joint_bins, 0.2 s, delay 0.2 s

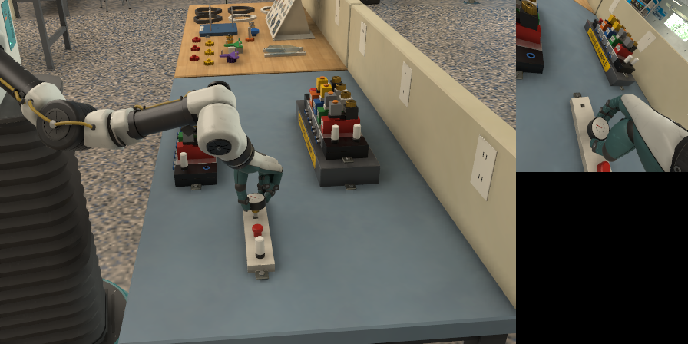R joints 46 38 57 57 -84 -53, 564 -491 60, 0 0 -100, 82 57 0, 36, tips 16 21 124, 24 72 125, 6 71 125, -10 42 57, -21 40 52. Torso joints 354. Base. Camera 361 -1408 638, 20 86 -48, 97 -24 -3

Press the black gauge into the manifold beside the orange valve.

105 132 180 128 126 173 55 128 128 128 128 128 128 128 128 128 128 129 127 128 128 128 128 128 128 128
